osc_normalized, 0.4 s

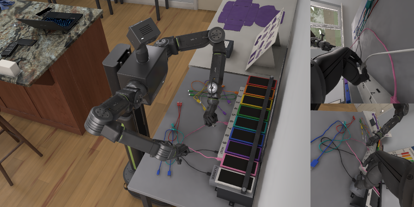R 385 -348 160, 34 0 -94, 0 100 0, 16, tips 14 19 91, 14 59 92, 6 37 62, -8 34 55, -18 33 50. L 445 -30 63, 54 -33 -77, 53 85 0, 5, tips 16 -27 90, 15 -50 91, 5 -38 53, -8 -36 47, -19 -35 43. Base. Camera 712 -1091 1370, -35 61 -71, 91 39 -11

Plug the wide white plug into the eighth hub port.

[-0.001, 0.001, 0.001, 0.000, 0.000, 0.000, 0.60, 0.000, 0.000, 0.000, 0.000, 0.000, 0.000, 0.000, 0.000, 0.000, 0.000, 0.000, 0.000, 0.000, 0.000, 0.000, 0.049, -0.094, -0.114, 0.003, -0.023, 0.268, 1.00, 0.003, -0.020, -0.023, 0.006, 0.020, -0.019, 0.000, 0.000, 0.000, 0.000, 0.000, 0.000, 0.000, 0.000, 0.000, 0.000, 0.000, 0.000]
